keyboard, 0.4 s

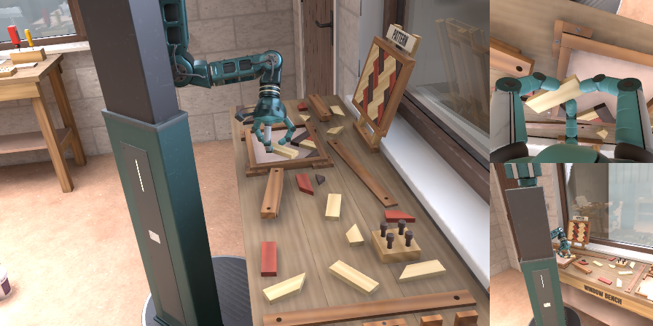R 26 611 1194, 1 100 1, 23 -1 97, 35, tips 0 -29 137, 20 11 136, -22 13 138. Base. Camera 1479, -5 48 88, 100 10 0

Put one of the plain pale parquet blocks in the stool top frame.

> x14 B 83 2 2.6
